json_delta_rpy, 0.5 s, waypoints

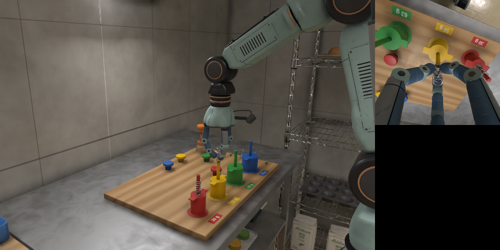R 372 21 161, 0 -1 -100, 10 99 -1, 10, tips 0 -13 146, 12 7 147, -11 6 147. Base. Camera -92 721 477, 62 -74 -26, -76 -64 0

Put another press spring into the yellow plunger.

{"arm": {"position": {"x": -0.3, "y": 0.5, "z": -10.1}, "grip": 0.00, "thumb": {"thumb_x": 0.0, "thumb_y": 7.2, "thumb_z": -3.5}, "index": {"index_x": -11.1, "index_y": -5.3, "index_z": -5.5}, "middle": {"middle_x": 11.1, "middle_y": -6.5, "middle_z": -6.5}}, "base": {"forward": -0.2, "left": 0.2, "turn_left": 0.0}}
